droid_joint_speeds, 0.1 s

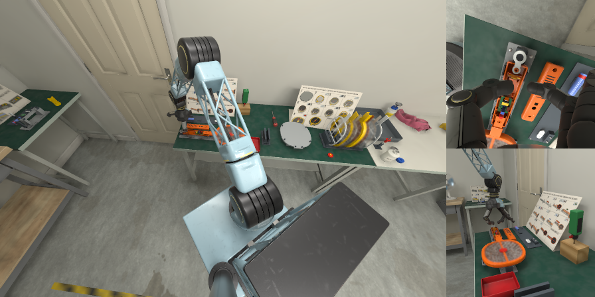R joints 9 53 9 88 -9 41 28, 802 -32 74, -2 2 -100, 91 -42 -3, 21, tips 0 -24 157, 30 122 160, 0 21 160, -30 119 162. Torso joints 571. Camera 1 163 911, 47 -32 -82, -55 -83 0

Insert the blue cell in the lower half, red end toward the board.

[0.27, 0.16, 0.34, -0.25, -0.31, 0.22, -1.19, 0.88, 0.000, 0.000, 0.000, 0.000, 0.000, 0.000, 0.000, 0.000, 0.000, 0.000, 0.000, 0.000, 0.000]
